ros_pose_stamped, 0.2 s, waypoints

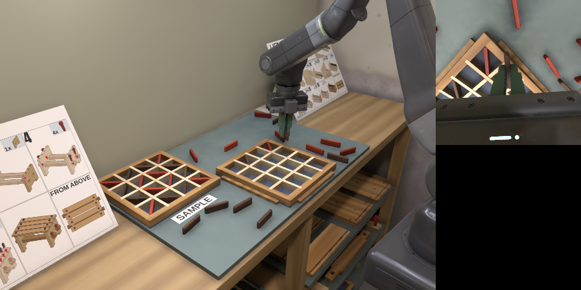R 563 -79 79, 0 0 -100, -52 -85 0, 7. Base. Camera -85 767 575, 66 -59 -46, -67 -74 -1
pose: {position: {x: 0.5627, y: -0.0792, z: 0.0789}, orientation: {x: -0.963, y: 0.270, z: -0.002, w: 0.001}}
gripper: {position: 0.0068}
base: {forward: 0.0000, left: 0.0000, turn_left: 0.000}

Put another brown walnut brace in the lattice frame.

pose: {position: {x: 0.5138, y: -0.0643, z: 0.0764}, orientation: {x: -0.955, y: 0.295, z: 0.002, w: -0.001}}
gripper: {position: 0.0000}
